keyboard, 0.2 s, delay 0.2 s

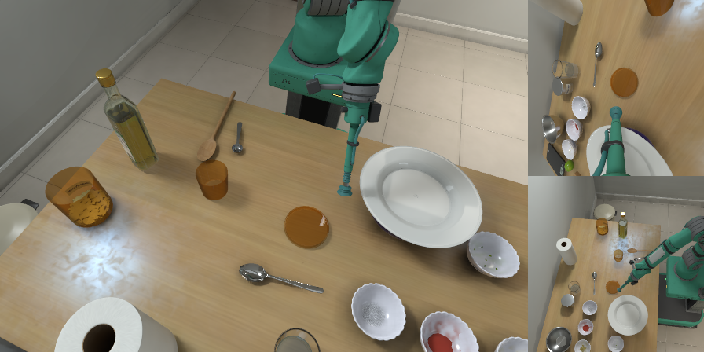R 191 584 356, 1 87 -49, -19 48 85, 40. Camera 698, 2 83 56, 100 -2 0

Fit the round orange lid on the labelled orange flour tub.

> a7 f4 s2
